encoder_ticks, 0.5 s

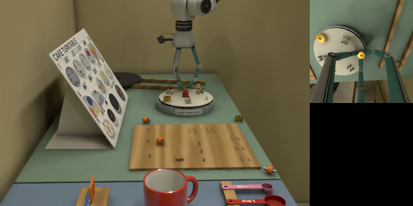R joints 69 101 -89 119 84 -70 165, 329 -578 56, -1 0 -100, -83 -56 0, 21, tips 0 -17 199, 15 8 199, -16 7 200. Torso joints 408. Base. Camera 910 558 459, -36 -87 -35, -92 38 -1
2834,3201,1034,3399,2999,1246,3921,21,0,-17,199,15,8,199,-16,7,200,408,0,0,2048

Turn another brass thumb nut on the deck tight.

2826,3204,1041,3403,2995,1251,3148,35,0,-24,199,21,12,199,-22,11,200,408,0,0,2048
